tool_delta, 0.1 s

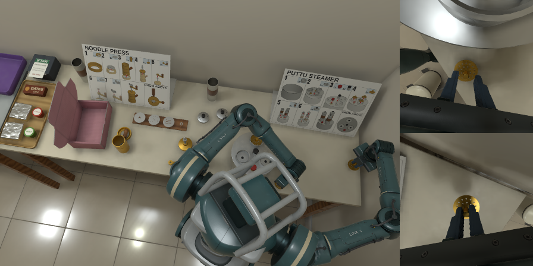R 692 1295 378, -1 100 1, 43 1 -91, 11. L 371 1353 312, 0 100 -1, 75 1 66, 30. Base. Camera 1395, 0 93 38, 100 0 0

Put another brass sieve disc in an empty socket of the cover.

R500500500500500500489 L500500518500500500500 B500500500
